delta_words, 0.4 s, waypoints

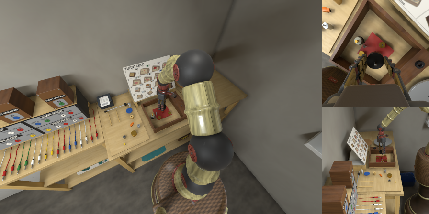R 16 765 579, 0 100 0, 39 0 92, 56. Base. Camera 899, 0 80 59, 100 0 0

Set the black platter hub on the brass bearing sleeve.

R down 5 tipaway 0 close 10 B500500500
